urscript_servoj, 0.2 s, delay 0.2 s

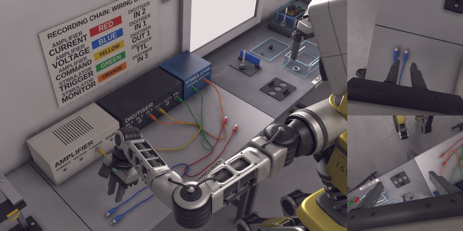R joints 124 43 -88 110 124 -104 73, 340 -150 1088, 0 0 -100, 0 100 0, 110. L joints 86 103 -92 101 -110 88 104, 269 619 860, -8 33 -94, 97 26 1, 27. Torso joints 330. Base. Camera -405 785 1821, 64 -35 -69, -48 -88 0
servoj([2.1709, 0.7439, -1.5275, 1.9273, 2.1559, -1.8197, 1.2685]) # right
rq_move(0) # right
servoj([1.5051, 1.8019, -1.6081, 1.7551, -1.9168, 1.5434, 1.8107]) # left
rq_move(193) # left
set_torso([0.330])
set_base([0.000, 0.000, 0.0000])

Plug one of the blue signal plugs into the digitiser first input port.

servoj([2.1706, 0.7431, -1.5278, 1.9267, 2.1555, -1.8198, 1.2689]) # right
servoj([1.5081, 1.7994, -1.6385, 1.7409, -1.9243, 1.5134, 1.8077]) # left
